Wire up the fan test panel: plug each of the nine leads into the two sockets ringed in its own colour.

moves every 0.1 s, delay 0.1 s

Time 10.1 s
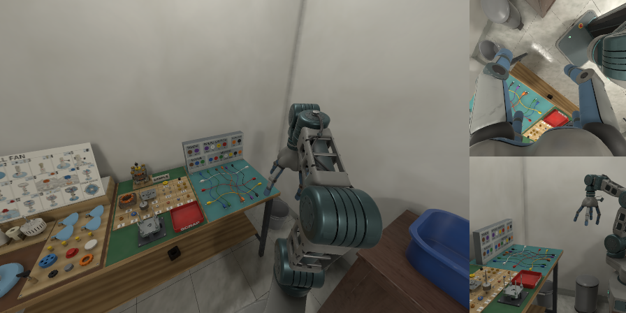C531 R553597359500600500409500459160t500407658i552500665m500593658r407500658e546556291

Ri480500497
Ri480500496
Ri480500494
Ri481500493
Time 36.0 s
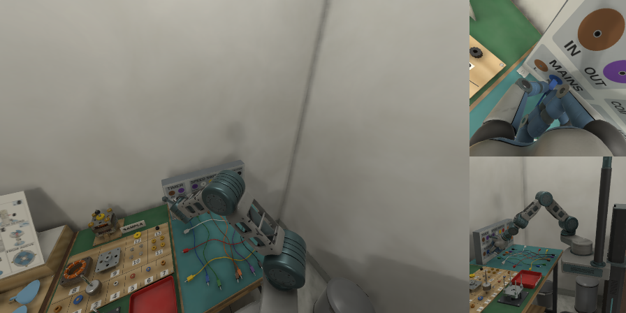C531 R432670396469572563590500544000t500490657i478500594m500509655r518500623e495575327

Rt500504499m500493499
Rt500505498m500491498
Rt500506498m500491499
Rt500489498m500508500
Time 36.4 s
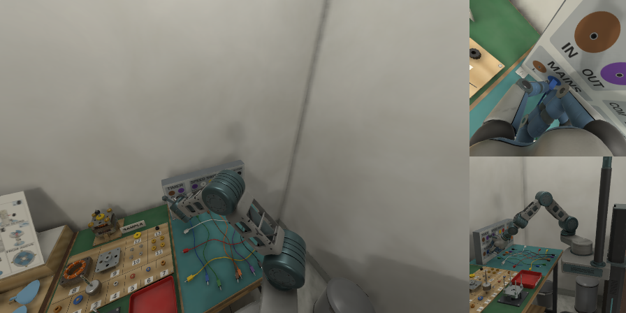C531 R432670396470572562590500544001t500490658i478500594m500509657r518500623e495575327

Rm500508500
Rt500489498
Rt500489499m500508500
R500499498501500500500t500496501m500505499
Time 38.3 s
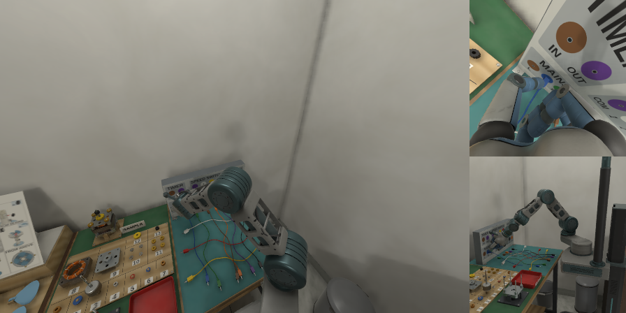C531 R436664395469572562590500545021t500478658i478500594m500518657r518500623e502571324

R551496490491495496500
R556499490490494495500
R556500490490494494500
R551500492491495494500
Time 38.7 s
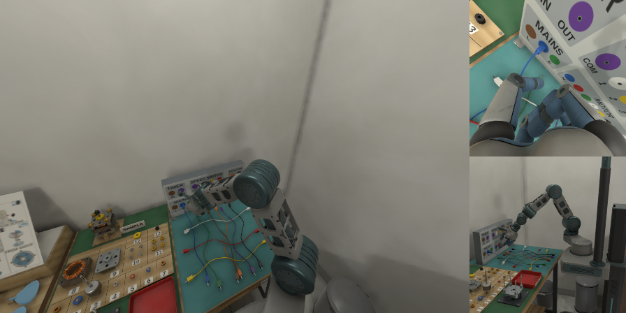C531 R456662390470581551586500550021t500478658i478500594m500518657r518500623e519564322

R543501493492495495500
R531502495494497497500
R520501497496498498500
R509501498
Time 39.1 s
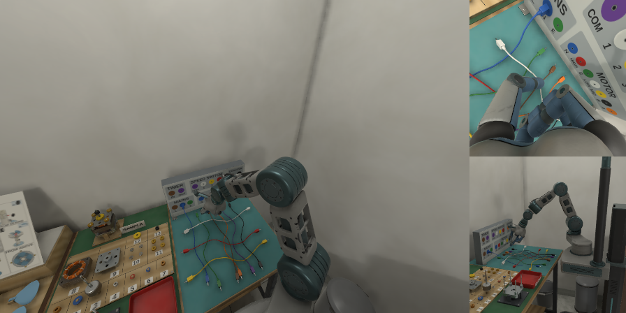C531 R474662387472587541583500556021t500478658i478500594m500518657r518500623e532561320

R503500500
hold
hold
hold
R496501505502500501500
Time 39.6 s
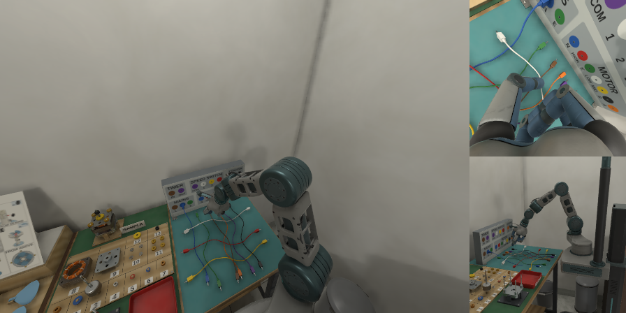C531 R477662386473588539582500557021t500478658i478500594m500518657r518500623e533560319

R492504512505499503500
R486507522510499507500
R482511529513499509500
R481516529514499510500
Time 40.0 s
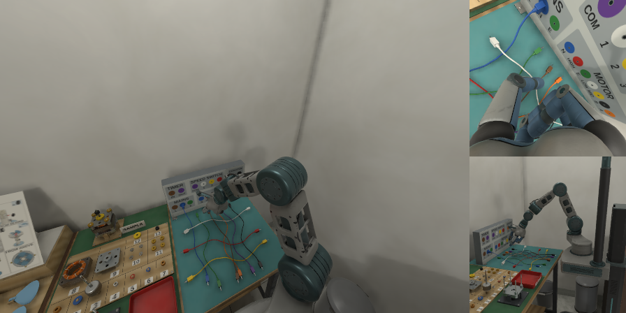C531 R473664391468584545582500557021t500478658i478500594m500518657r518500623e531562322

R484521525512499508500e484521519
R490528516508500506500
R496533507504500503500
R499534502
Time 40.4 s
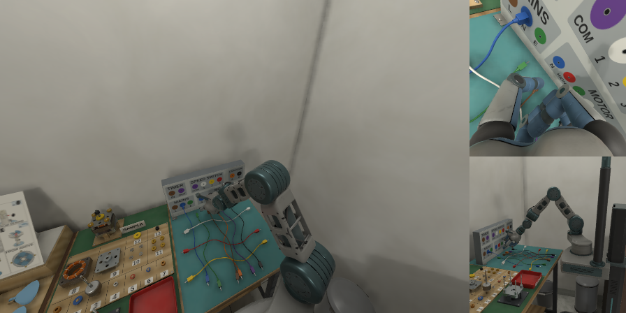C531 R467672402460572556581500558021t500478658i478500594m500518657r518500623e524570330

R500530500
R500521499
R500513499
R500506500
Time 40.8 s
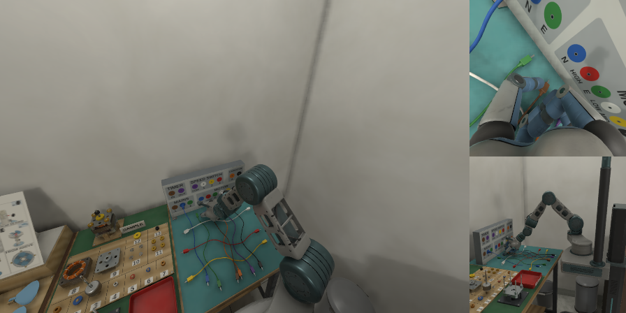C531 R466684402459571557581500558021t500478658i478500594m500518657r518500623e518577336

hold
hold
hold
Rt500506500m500491499
hold
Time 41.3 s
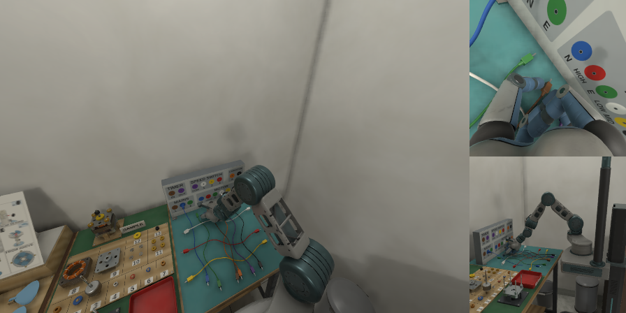C531 R466686402459571557581500558021t500478658i478500594m500518657r518500623e518578336

Rt500505500m500491499
hold
Rt500503499m500493498
Rt500505498m500490496
Rt500507497m500488494
Rt500508496m500487493
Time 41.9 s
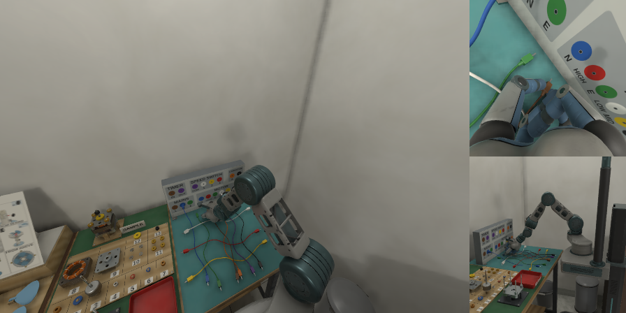C531 R467686402459571557581500558008t500482658i478500594m500509658r518500623e518578336

Rt500510495m500486491
Rt500511495m500487492
hold
hold
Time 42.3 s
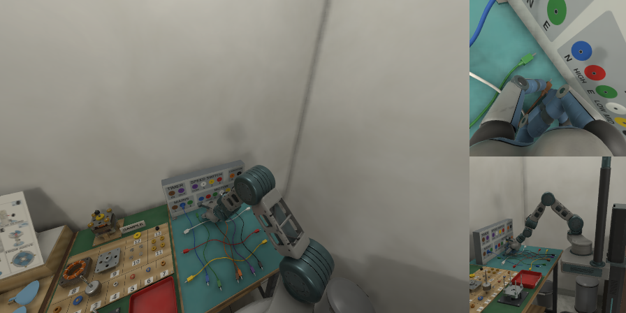C531 R467686402459571557581500558007t500483658i478500594m500509657r518500623e518578336

R500496500
R500491500
R500483500
R500476500
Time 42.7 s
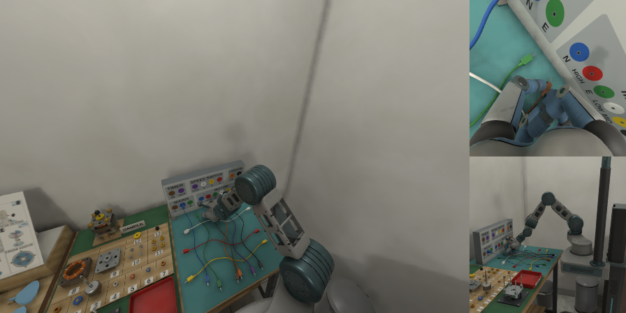C531 R467684402459571557581500558007t500484658i478500594m500509657r518500623e518577336

R500470500
R499466500
R496465498
R491466496500501500500
